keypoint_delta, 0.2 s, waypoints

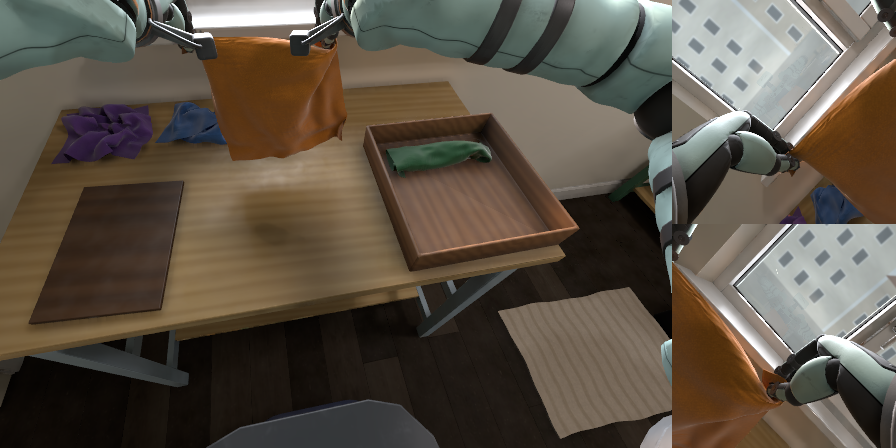R -5 214 461, -12 88 45, -24 -47 85, 0, tips 13 31 105, 19 40 105, 3 40 106. L -191 214 427, -5 88 47, 8 47 -88, 0, tips 13 -35 105, 20 -42 105, 4 -38 105. Base. Camera 491, 4 84 54, 100 -5 0

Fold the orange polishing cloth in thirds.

R500500500t501515494i498491496m501494497 L500500500500502496499498504t501485494i497510496m500504498 B500500500
